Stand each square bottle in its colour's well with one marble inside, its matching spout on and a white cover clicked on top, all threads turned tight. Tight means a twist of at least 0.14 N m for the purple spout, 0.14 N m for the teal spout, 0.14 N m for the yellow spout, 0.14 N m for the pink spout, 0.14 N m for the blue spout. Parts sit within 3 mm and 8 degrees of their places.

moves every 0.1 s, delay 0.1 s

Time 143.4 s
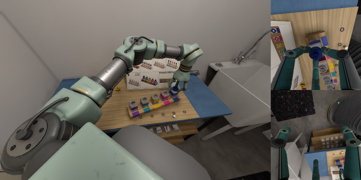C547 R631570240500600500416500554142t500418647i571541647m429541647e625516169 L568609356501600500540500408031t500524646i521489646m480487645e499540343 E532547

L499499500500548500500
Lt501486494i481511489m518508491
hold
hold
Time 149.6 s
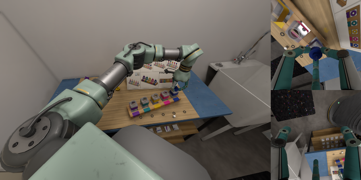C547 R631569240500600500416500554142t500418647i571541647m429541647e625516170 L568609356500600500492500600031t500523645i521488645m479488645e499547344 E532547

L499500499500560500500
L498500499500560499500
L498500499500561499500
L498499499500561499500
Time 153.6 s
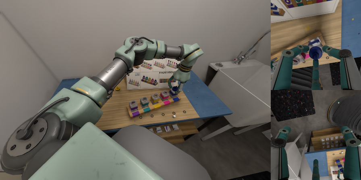C547 R631569240500600500416500554142t500418647i571541647m429541647e625516169 L568609356500600500579500561043t500530647i526485647m474485647e499541343 E532547

L499498499500416500500e502511500
L499499499500416500500
L499498500500417500500
L498498500500417500500
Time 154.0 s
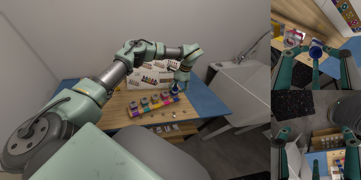C547 R631569240500600500416500554142t500418647i571541647m429541647e625516169 L569609356500600500502500600043t500530647i526485647m475485647e499544344 E532547

L498498500500417500500
L498498499500416500500
L498498499500416500500
L499499499500416500500
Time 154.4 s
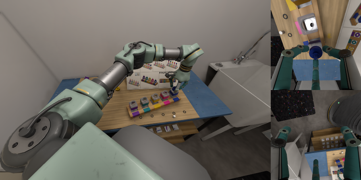C547 R631570240500600500416500554142t500418647i571541647m429541647e625516169 L569608356500600500423500564043t500530647i526485647m475485647e498547344 E532547

L499499499500426500500
L499499500500448500500
hold
hold
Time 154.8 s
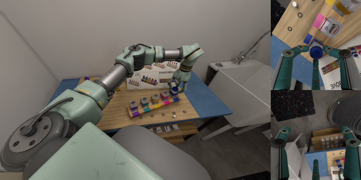C547 R631570240500600500416500554142t500418647i571541647m429541647e625516169 L569608356500600500400500504043t500530647i526485647m475485647e499549344 E532547

L498498499
hold
hold
Lt500495500i496503500m504503500
hold
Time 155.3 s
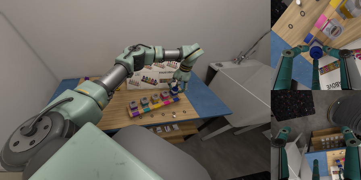C547 R631570240500600500416500554142t500418647i571541647m429541647e625516169 L569608356500600500400500502043t500530647i526485647m475485647e499549344 E532547

L498499500500501499500t500495500i495503500m505503500
L498499500500502499500t500497499i496502499m504502499
L498499500500503500500t500492496i490506495m511506495
L499500499500505500500t500488495i485508493m516509492
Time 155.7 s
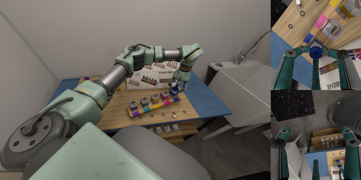C547 R631570240500600500416500554142t500418647i571541647m429541647e625516169 L568608356500600500400500503035t500525647i522488647m478487647e498549344 E532547

L499500499500513500500t500489496i487507494m514508493
L499500499500528500500t500489496i486508494m515509493
L498500499500543500500
L498500499500553500500
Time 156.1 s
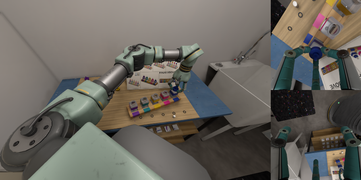C547 R631570240500600500416500554142t500418647i571541647m429541647e625516169 L569609356500600500402500520032t500524646i521488646m479488646e499548344 E532547

L498500500500558500500
L499500500500560499500
L499500500500560499500
L499500499500560499500
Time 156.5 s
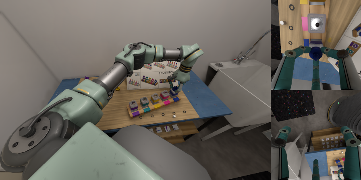C547 R631570240500600500416500554142t500418647i571541647m429541647e625516169 L569609356500600500431500572032t500524646i521488646m479488646e499546344 E532547

L499500499500560500500t500488495i486509493m517509492
L499500499501560500500t500486494i484510492m519510491
L499499499500560500500t500485493i482511490m520511489
L499499499500560500500
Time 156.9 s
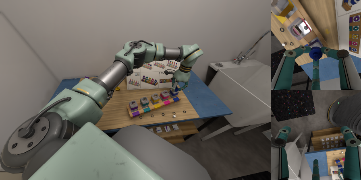C547 R631570240500600500416500554142t500418647i571541647m429541647e625516169 L569609356500600500488500599031t500524646i521489646m479488646e499544344 E532547

L499499499500560500500t500486494i483509492m518510491
L498499499500560500500t500489496i487507494m514508493
L498500499500560499500i486507494m515508493
L498499499500561499500
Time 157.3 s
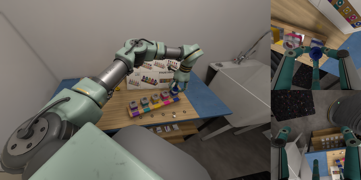C547 R631570240500600500416500554142t500418647i571541647m429541647e625516169 L569609356500600500549500587031t500524646i521489646m479488646e499542343 E532547

L498499500500560499500
L499499499500560500500
L499500499500560500500
L499500499500560500500
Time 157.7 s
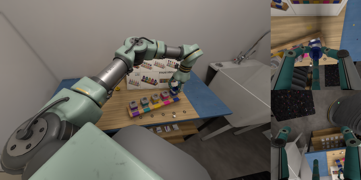C547 R631569240500600500416500554142t500418647i571541647m429541647e625516169 L569609356500600500588500547031t500524646i521489646m479488646e499541343 E532547

L499500499500560500500t500488495i485508493m516509492
L498500500500560500500t500486494i483509492m518510491
L498500500500560500500t500484493i481511490m520511489
L498500500500560499500i480512489m522512488
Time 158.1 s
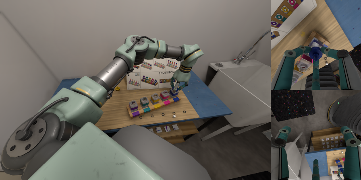C547 R631569240500600500416500554142t500418647i571541647m429541647e625516169 L569609356500600500599500485031t500524646i520488646m479488646e500539343 E532547

L498500499500561499500t500483492i481513489m523511488
L498499499500556500500i482515490m524509488
L498499499500546500500i484518489m525506488
L499499499500534500500i485521489m527503488
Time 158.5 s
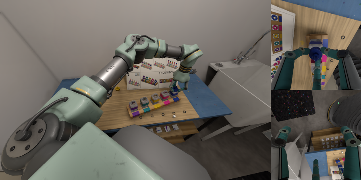C547 R631570240500600500416500554142t500418647i571541647m429541647e625516169 L569610356500600500566500425031t500523645i517483645m477494645e500538342 E532547

L498499499500487499500i486522489m527502488
Li487524489m528500489
Li488526488m529499488
L499499500500492500500
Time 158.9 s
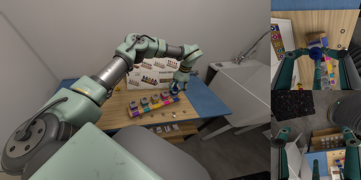C547 R631569240500600500416500554142t500418647i571541647m429541647e625516169 L568610356501600500568500426030t500523645i520485645m479492645e499538343 E532547

Lm525501489
Lt500491497i489510495m511503496
L499498500t500501500i499500500m500501500
L499497500t500502500i501499500m498500500
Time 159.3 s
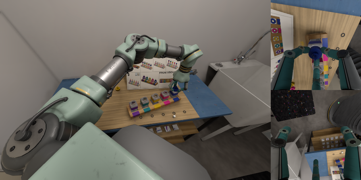C547 R631569240500600500416500554142t500418647i571541647m429541647e625516170 L569610356500600500571500429031t500523646i521486646m480491645e500538343 E532547

Lt500502500i502499500m498498500
L498492500t500503500i503499500m498497500
L498483499t500506500i506498500m495494500
L495472500500496500500t500506500i506499500m494494501
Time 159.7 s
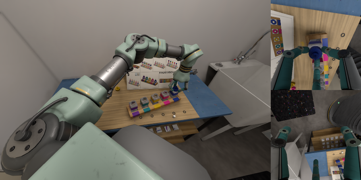C547 R631570240500600500416500554142t500418647i571541647m429541647e625516169 L568609356500600500570500429037t500526646i523484646m477491645e500538342 E532547

L489463501500488500500t500505500m495495501
L473461503500476500500
L452463507500463500500m499498501
L432471510500454500500
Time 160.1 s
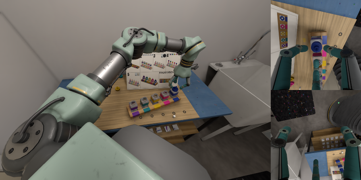C547 R631570240500600500416500554142t500418647i571541647m429541647e625516169 L566600356500600500577500436050t500533646i529483646m471485646e497532343 E532547

L419479512499450500500m500499500
L414488513499450500500
L412497513499451500500
L413506513500454500500
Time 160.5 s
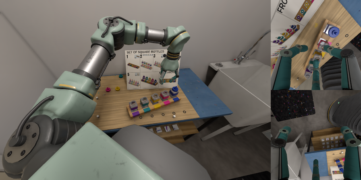C547 R631569240500600500416500553142t500418647i571541647m429541647e625516169 L541592360501600500599499487050t500533646i529483646m471484647e468526350 E532547

L413512513500456501500
L414517514500458501500
L415521515499459501500
L416525517499459500500
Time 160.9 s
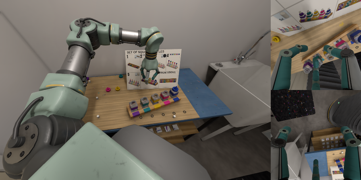C547 R631570240500600500416500554142t500418647i571541647m429541647e625516169 L518595364501600501596499528050t500533646i529483646m471484646e449528351 E532547

L417528518499459500500
L418530519500459500500
L420531520500459500500
L422533520500459501500
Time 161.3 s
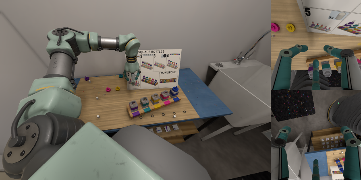C547 R631569240500600500416500554142t500418647i571541647m429541647e626516169 L493603370501600500575499567050t500533646i529483646m471484646e426536347 E532547

L426537520500459501500
L438539517500461501500
L456540512500466500500
L475533507500475500500
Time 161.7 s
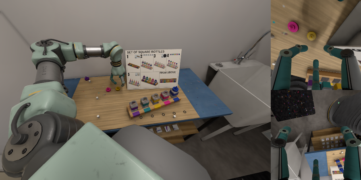C547 R631569240500600500416500554142t500418647i571541647m429541647e626516169 L470615376501600500539500592050t500533646i529483646m471483646e410544340 E532547

L489521503
hold
L499502499
hold
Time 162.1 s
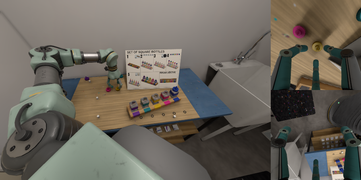C547 R631569240500600500416500554142t500418647i571541647m429541647e626516169 L464624378501600500518500598050t500533646i529483646m471483646e407548339 E532547

hold
hold
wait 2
L501499499
hold
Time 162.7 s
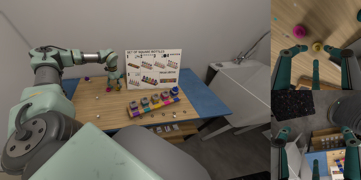C547 R631569240500600500416500554142t500418647i571541647m429541647e626516169 L464624378501600500518500598050t500533646i529483646m471483646e407548339 E532547

hold
hold
hold
L500506502
L501513504
